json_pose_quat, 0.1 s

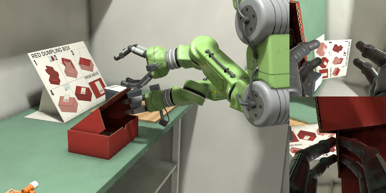R 464 -23 111, 95 -5 -31, 8 99 9, 0, tips 18 -9 147, 18 7 147, -18 8 147, -18 -8 146. L 424 84 266, 97 1 -26, 26 4 96, 62, tips 18 39 147, 18 -39 147, -18 -39 147, -18 39 147. Base. Camera -69 1089 489, 37 -89 -27, -92 -39 1
{"right": {"position": [0.464, -0.023, 0.111], "rotation": [0.586, 0.059, 0.808, 0.015], "gripper": 0.000, "thumb": [0.018, -0.009, 0.147], "index": [0.018, 0.007, 0.147], "middle": [-0.018, 0.008, 0.147], "ring": [-0.018, -0.008, 0.146]}, "left": {"position": [0.424, 0.084, 0.266], "rotation": [0.436, 0.548, 0.575, 0.424], "gripper": 0.062, "thumb": [0.018, 0.039, 0.147], "index": [0.018, -0.039, 0.147], "middle": [-0.018, -0.039, 0.147], "ring": [-0.018, 0.039, 0.147]}, "base": [0.000, 0.000, 0.000]}

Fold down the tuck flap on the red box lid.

{"right": {"position": [0.462, -0.023, 0.112], "rotation": [0.587, 0.060, 0.807, 0.015], "gripper": 0.002, "thumb": [0.018, -0.011, 0.147], "index": [0.018, 0.009, 0.147], "middle": [-0.018, 0.009, 0.147], "ring": [-0.018, -0.010, 0.146]}, "left": {"position": [0.425, 0.082, 0.256], "rotation": [0.431, 0.560, 0.563, 0.429], "ring": [-0.018, 0.039, 0.146]}}
